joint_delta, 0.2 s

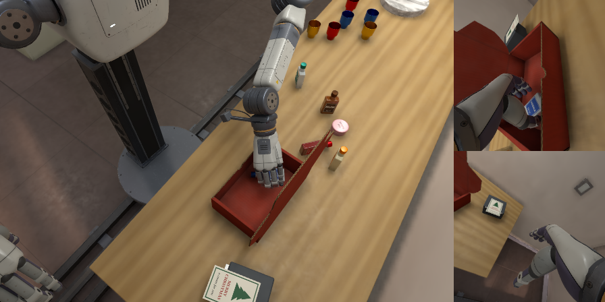R joints 2 140 -39 122 -22 7 149, 408 -473 313, 0 0 -100, 100 0 0, 96, tips 15 -12 123, 21 106 124, 4 106 125, -13 107 122, -28 104 102. L joints 62 31 -96 96 29 -44 27, 546 40 42, 26 17 -95, -55 83 0, 60, tips 16 -9 125, 21 -84 126, 4 -83 125, -12 -84 121, -27 -89 109. Torso joints 739. Base. Camera 705 -334 823, -33 39 -86, 76 65 0

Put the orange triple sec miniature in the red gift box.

L525525530537575468517498t499498500i500500500m500500500r500500500l499502500 B500500500
